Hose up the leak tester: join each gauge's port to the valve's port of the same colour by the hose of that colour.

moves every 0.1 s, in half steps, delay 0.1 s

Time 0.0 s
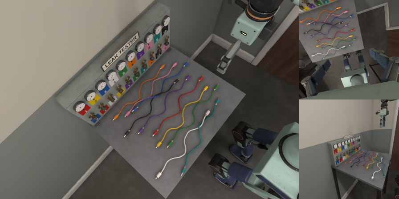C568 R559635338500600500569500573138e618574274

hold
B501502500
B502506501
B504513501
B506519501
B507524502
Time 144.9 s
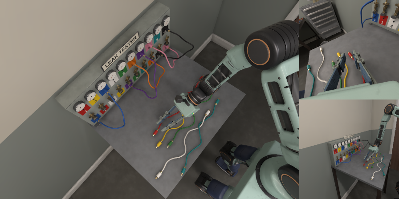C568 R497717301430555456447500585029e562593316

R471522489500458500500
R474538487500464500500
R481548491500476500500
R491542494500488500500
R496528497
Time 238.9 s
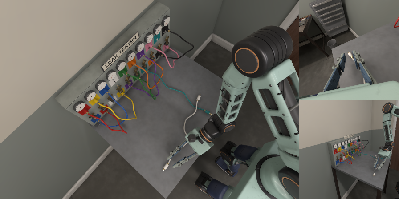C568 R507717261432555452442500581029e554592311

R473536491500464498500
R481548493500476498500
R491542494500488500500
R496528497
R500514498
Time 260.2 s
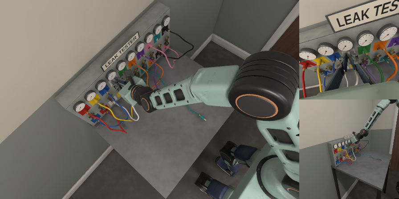C568 R448682345439556556568499574014e541575283

hold
R480492521505500505500
R488496510502500502500
R495498503500500500500
R500500498500500498500
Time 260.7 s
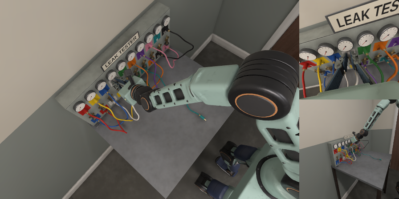C568 R448682345439556556568500574013e542575283

R501500496
hold
hold
R503500496498500500516
hold
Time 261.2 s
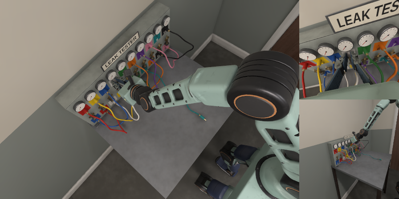C568 R448682345439556557568499574013e541574282

hold
hold
R503498496
R512492490
R524484480
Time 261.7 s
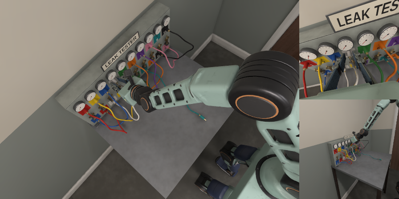C568 R449682344439557556568500574030e542574282

R537472472500506500500
R548466469500516500500
R560474471500532500500
R569488477500546500500e494482438
R570500483500554500500
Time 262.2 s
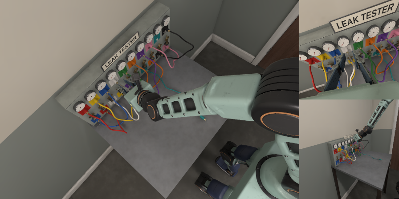C568 R460675337446556563576500565030e546566272

R569508489500556498500
R569512487500556498500
R567514485500556498500
R567516485500556498500
R565520485500556500500
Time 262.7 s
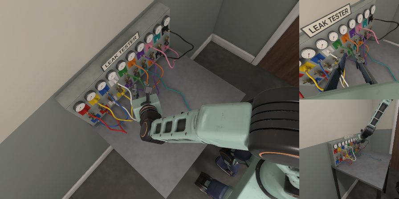C568 R478676333483556581598500521030e541566262

R563524484500556500500
R563526484500556498500
R561528486500554498500
R561528486500554500500
R557530485500554500500
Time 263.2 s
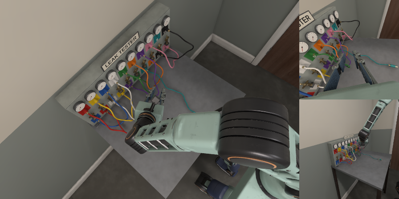C568 R496682329525556579595500470030e532574263

R558532483500554500500
R555534485500554498500
R555534487500554498500
R553536487500554500500
R551538484500554500500
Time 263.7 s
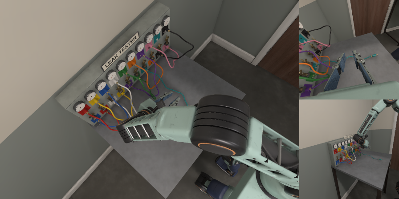C568 R511691325560555558569500428030e524585269

R549538484498554500500
R547538486498554500500
R547538486500554500500
R545540485500554500500
R541540485500554500500
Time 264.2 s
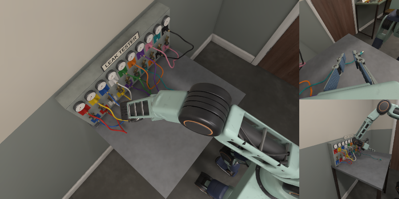C568 R524701321581555521525500403030e521597281

R538540488500552500500e526542573
R536544490500550500500e540544586
R532544491500542500500e542542576
R524542492500524500500e533534554
R513532494500510502500e521522534
